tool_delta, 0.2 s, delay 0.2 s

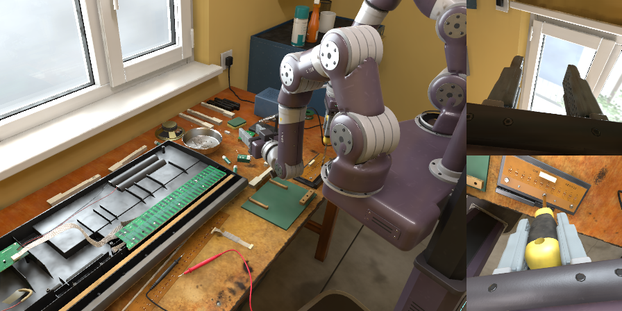R 332 619 1061, -2 100 0, 8 0 100, 32. L 77 620 1031, -44 6 90, -90 0 -44, 50. Base. Camera 1553, 2 57 82, 100 -4 0

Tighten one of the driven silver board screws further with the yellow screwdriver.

R499499485499499499468 L500500500 B500500500
